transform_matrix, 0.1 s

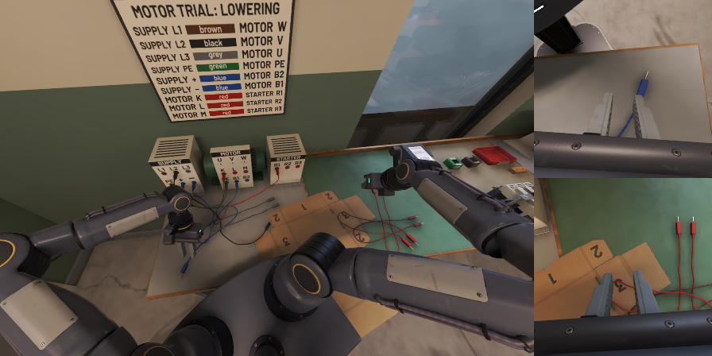R 168 -564 215, 38 -26 -89, -56 -83 0, 24. L 333 100 96, -38 26 -89, 57 82 0, 24. Base. Head -31 52. Camera 36 -41 749, 53 -32 -78, -52 -85 0
right matrix: 0.735 -0.558 0.385 0.168 -0.492 -0.830 -0.262 -0.564 0.466 0.003 -0.885 0.215; gripper: 0.024
left matrix: -0.732 0.567 -0.378 0.333 0.503 0.824 0.262 0.100 0.460 0.002 -0.888 0.096; gripper: 0.024
base: 0.000 0.000 0.000
head: -0.550 0.899

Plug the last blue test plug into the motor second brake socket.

left matrix: -0.635 0.695 -0.337 0.338 0.614 0.719 0.326 0.122 0.469 0.001 -0.883 0.094
